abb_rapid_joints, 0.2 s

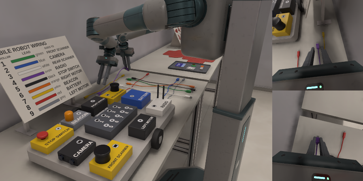R joints 76 22 -97 70 66 -85 -53, 723 -218 54, 8 -31 -95, -96 -28 1, 16. L joints 78 7 -108 68 80 -104 -10, 618 146 66, -17 57 -80, 96 27 -1, 28. Torso joints 827. Base. Camera -331 994 542, 58 -72 -39, -78 -63 0
T_ROB_R: MoveAbsJ [75.9,21.7,-97.0,70.4,66.3,-85.4,-52.8], vmax, fine, tool0;
T_ROB_R: g_MoveTo 15.9;
T_ROB_L: MoveAbsJ [78.5,7.1,-108.2,67.9,79.9,-103.8,-10.4], vmax, fine, tool0;
T_ROB_L: g_MoveTo 28.0;
Set_torso [827.4];
Set_base [0.0,0.0,0.0];

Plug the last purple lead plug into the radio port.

T_ROB_R: MoveAbsJ [74.7,25.9,-91.2,70.3,73.5,-81.1,-59.4], vmax, fine, tool0;
T_ROB_R: g_MoveTo 0.0;
T_ROB_L: MoveAbsJ [76.1,-0.7,-111.6,55.8,78.8,-108.1,-14.0], vmax, fine, tool0;
Set_base [-0.1,-0.1,0.0];
